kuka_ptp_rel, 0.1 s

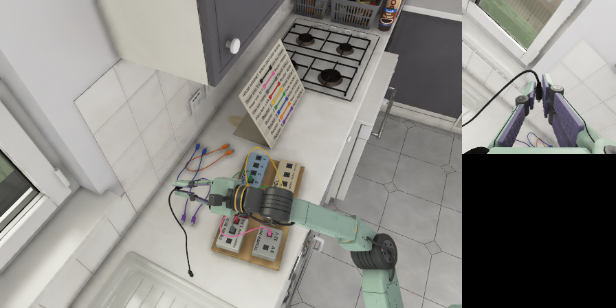R joints 72 111 -52 80 -98 53 -19, 861 -229 462, 98 1 -17, 12 -76 63, 11. Torso joints 612. Base. Camera 549 157 1197, 25 -56 -79, -94 -33 -6

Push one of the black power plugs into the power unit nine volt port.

GRIP(0.2)
